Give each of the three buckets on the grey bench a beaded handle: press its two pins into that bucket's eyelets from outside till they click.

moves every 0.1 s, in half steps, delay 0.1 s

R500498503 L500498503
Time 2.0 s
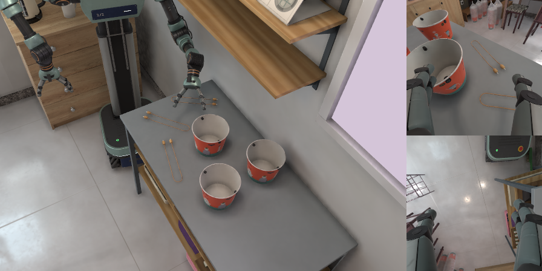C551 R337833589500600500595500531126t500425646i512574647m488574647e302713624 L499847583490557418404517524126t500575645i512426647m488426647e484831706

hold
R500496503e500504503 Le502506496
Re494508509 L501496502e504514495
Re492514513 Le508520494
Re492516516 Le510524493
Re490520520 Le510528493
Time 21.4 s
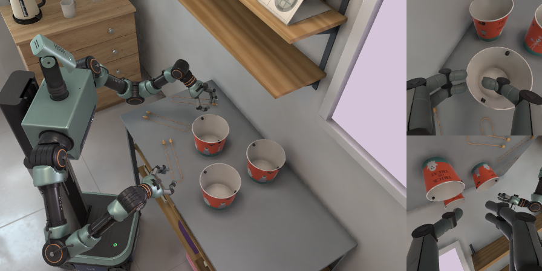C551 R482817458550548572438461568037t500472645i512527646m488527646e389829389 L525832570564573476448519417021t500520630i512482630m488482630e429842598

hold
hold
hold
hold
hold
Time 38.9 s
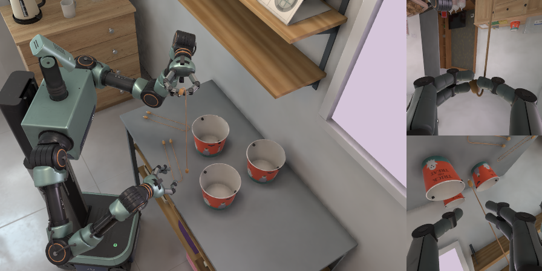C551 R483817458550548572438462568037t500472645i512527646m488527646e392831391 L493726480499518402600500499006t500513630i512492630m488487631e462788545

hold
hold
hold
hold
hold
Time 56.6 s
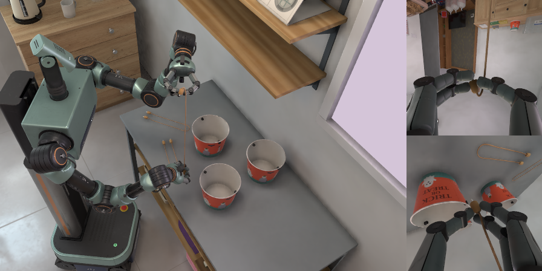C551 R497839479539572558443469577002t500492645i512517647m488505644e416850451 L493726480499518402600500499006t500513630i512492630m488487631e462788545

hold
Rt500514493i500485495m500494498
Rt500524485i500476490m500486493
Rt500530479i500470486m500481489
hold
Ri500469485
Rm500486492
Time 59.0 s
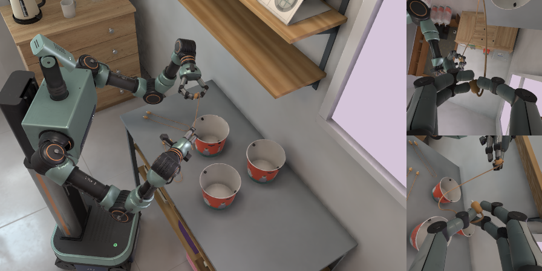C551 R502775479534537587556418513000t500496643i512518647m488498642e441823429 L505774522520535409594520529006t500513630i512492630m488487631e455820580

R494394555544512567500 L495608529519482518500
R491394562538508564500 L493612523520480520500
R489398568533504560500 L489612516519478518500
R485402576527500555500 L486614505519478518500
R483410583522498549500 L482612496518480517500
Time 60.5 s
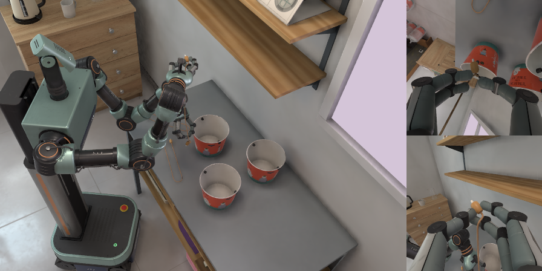C551 R495726522515517597599500485000t500496643i512518648m488498642e456789464 L498834521531568434568532566012t500515630i512489630m488484632e425851563

Lt500512500i500485501m500489499
hold
Lm500497499
hold
hold
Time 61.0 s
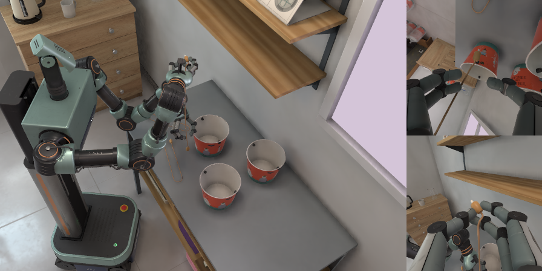C551 R495726521515517597599500485000t500496643i512518648m488498642e456789463 L498834521531568434568532566038t500528630i512474631m488473631e425851563

hold
hold
hold
R497494500 L496492508496500498500
R497488500 L493486520492500496500
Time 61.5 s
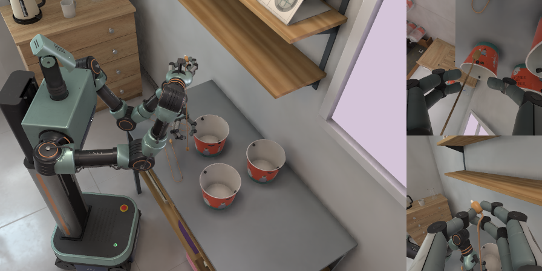C551 R495726521515517597599500485000t500496643i512518648m488498642e456789463 L498833521532568434568533566038t500528630i512473631m488473631e425851563

R496482501 L487480535487500492500
R496480501 L482472546483500490500
R497478502 L480470550480500490500
R496476501 L482472546480502490500
R496482498 L485476536484502492500
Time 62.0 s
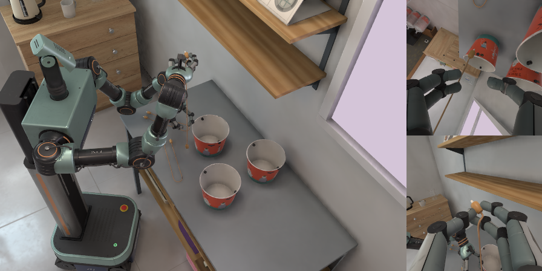C551 R495721522515517597599500485000t500496643i512518648m488498642e456785463 L495827532536555425571536561038t500528630i512473631m488473631e420851588

R498488497 L489482526488500494500
R498492497 L493490510493500498500
R498496497
hold
hold
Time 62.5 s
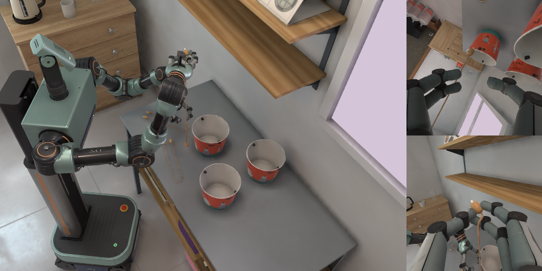C551 R495719522515517597599500485000t500496643i512518648m488498642e456782462 L493824537537549421572539558038t500528630i512473631m488473631e415846607

hold
hold
R495498496
L496498495
hold
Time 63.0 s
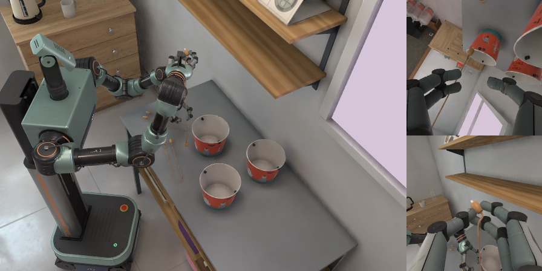C551 R495719522515517597599500485000t500496643i512518648m488498642e456782462 L493824537537549421572539558038t500528630i512473631m488473631e415846607

hold
R496498498
hold
hold
hold
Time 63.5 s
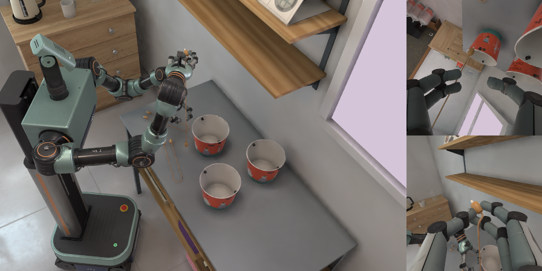C551 R495719521515517597599500485000t500496643i512518648m488498642e456782462 L493824536537549421572539558038t500528630i512473631m488473631e415846606

hold
hold
hold
hold
hold
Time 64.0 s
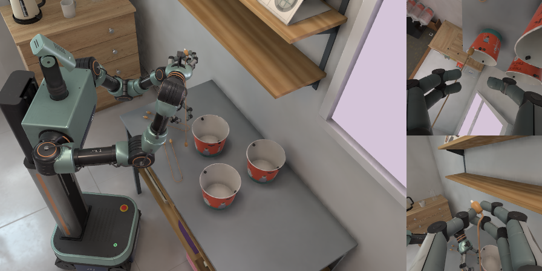C551 R495719521515517597599500485000t500496643i512518648m488498642e456782462 L493824536537549421572539558038t500528630i512473631m488473631e415846606

hold
hold
hold
hold
hold
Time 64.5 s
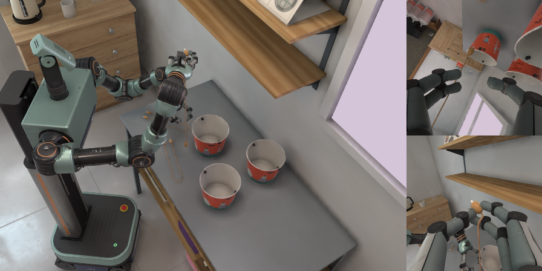C551 R495719521515517597599500485000t500496643i512518648m488498642e456782462 L493824536537549421572539558038t500528630i512473631m488473631e415846606

hold
hold
Lt500504505i500495505m500496505
Lt500516513i500482514m500482514
Lt500532516i500465516m500465516
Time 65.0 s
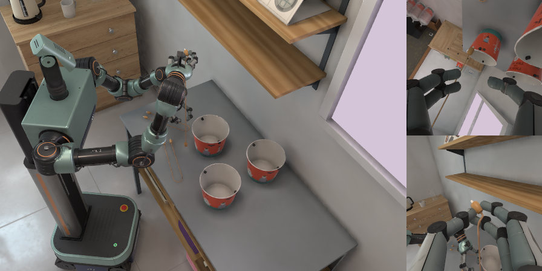C551 R495719521515517597599500485000t500496643i512518648m488498642e456782462 L493824536537549421572539558043t500531633i512470634m488470633e415846606

Lt500540510i500461510m500461510
Li500475503m500475503
Lt500517499i500485499m500486499
hold
hold
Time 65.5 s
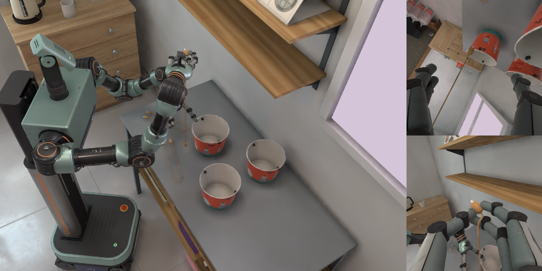C551 R495719521515517597599500485000t500496643i512518648m488498642e456782462 L493824536537549421572539558126t500574646i512428647m488428647e415846606

hold
hold
hold
hold
hold
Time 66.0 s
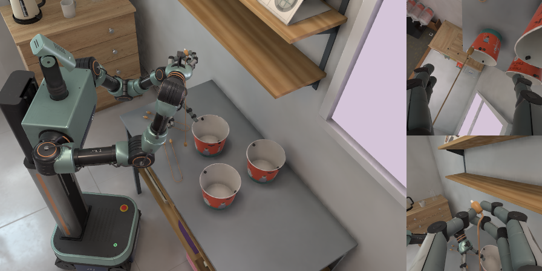C551 R495719521515517597599500485000t500496643i512518648m488498642e456782462 L493824536537549421572539558126t500575646i512425646m488426646e415846606

hold
hold
L499500498502500499500t500497500i500503500m500503500
L499502496t500489500i500512500m500512500
L498504494503502498500t500488500i500512500m500513500
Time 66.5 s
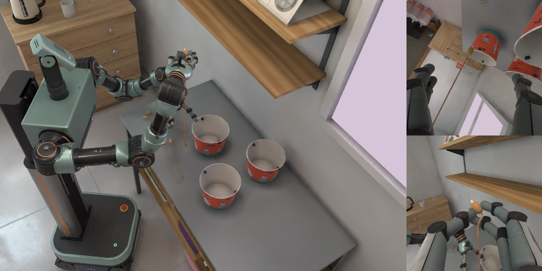C551 R495719521515517597599500485000t500496643i512518648m488498642e456782462 L493824536538549421572538558126t500573646i512428647m488428646e415846606

L498504494504502499500t500490500i500511500m500512500
L498506494504502499500t500492500i500511500m500512500
L500508493506504498500t500494500i500512500m500512500
L500510490507504500500t500494500i500512500m500512500
L500508487507504500500t500494499i500512500m500512500
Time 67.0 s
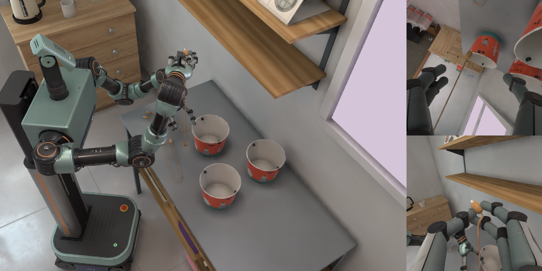C551 R495719521515517597599500485000t500496643i512518648m488498642e456782462 L494827535536552422574535558093t500558646i512447647m488449647e416848601

L500510487509504498500t500493499i500512500m500512500
L499514486509504498500t500492500i500512500m500512500
L500514483509506498500t500491500i500512500m500512500
L498512481509506498500t500490500i500512500m500512500
L500512480509504498500t500491500i500510500m500505500
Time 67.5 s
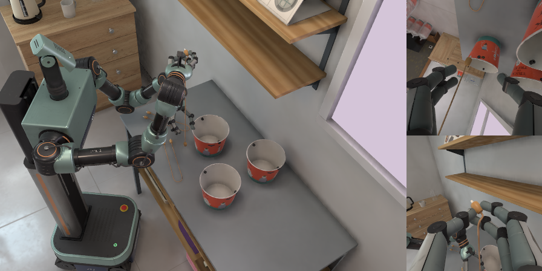C551 R495719521515517597599500485000t500496643i512518648m488498642e456782462 L494831531533557425577529556065t500547646i512464647m488466647e418851591

L500512480507504500500t500491500i500505500m500505500
L500510480506504501500t500488500i500504500m500503500
L500508480506504501500t500488500
L498506481t500492498i500508498m500508498
L498504484503502500500t500498500i500501500m500501500
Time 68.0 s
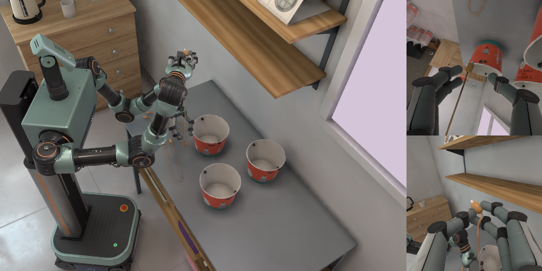C551 R495719521515517597599500485000t500496643i512518648m488498642e456782462 L495834526530561427579526555041t500531646i512473647m488473647e420853578

L499504486503502500500t500498500i500499500
L500502487t500499501
L500502490
L498500491
L500500493
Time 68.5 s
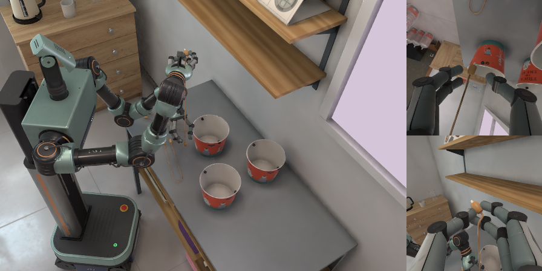C551 R495719521515517597599500485000t500496643i512518648m488498642e456782462 L495836522529562428580526555038t500528646i512473646m488474647e420853571

L498500494500502500500
hold
L499498498
hold
hold
L498498497
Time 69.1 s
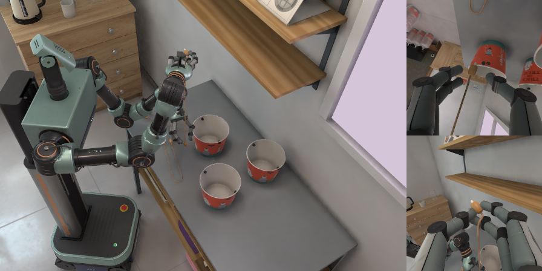C551 R495719521515517597599500485000t500496643i512518648m488498642e456782462 L495836521529562427580526554038t500528646i512473646m488474647e420853570

L500500493
L500502487501500502500
L501502484
L500502487503500500500
L501502492
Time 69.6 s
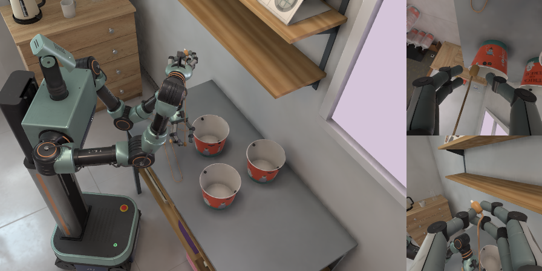C551 R495719521515517597599500485000t500496643i512518648m488498642e456782462 L496837519528563428580526554038t500528646i512473646m488474647e420853566

hold
hold
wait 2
Lt500496500i500504500m500504500
Lt500495500i500505500m500505500
Lt500495500m500505500
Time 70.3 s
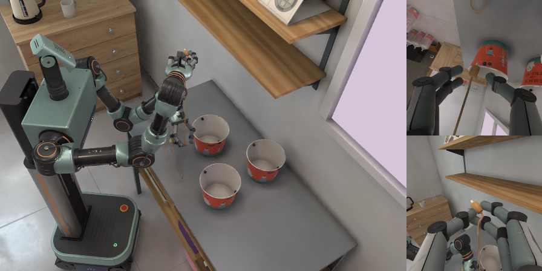C551 R495719521515517597599500485000t500496643i512518648m488498642e456782462 L496837518528564428580526554037t500527646i512474646m488474647e421853563

Lt500495500i500505500m500505500
Lt500495500i500505500m500505500
Lt500495500i500505500m500505500
Lt500495500i500505500m500505500
Lt500495500i500505500m500505500
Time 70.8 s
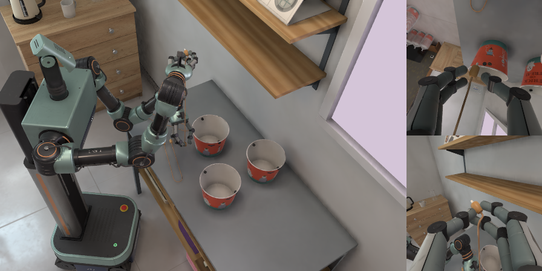C551 R495719521515517597599500485000t500496643i512518648m488498642e456782462 L496837518528564428580526554021t500519646i512481646m488482647e421853563

Lt500495500i500505500m500505500
Lt500495500i500505500m500505500
Lt500498500i500502500m500501500
Lt500497499i500502499m500502499
Lt500494497i500505498m500504498
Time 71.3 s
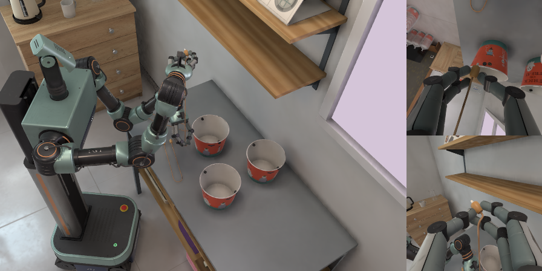C551 R495719521515517597599500485000t500496643i512518648m488498642e456782462 L496837518528564428580526554009t500513646i512486647m488488647e421853563

Lt500492496i500507497m500505498
hold
Li500508497m500503499
Lt500494498
Li500509497
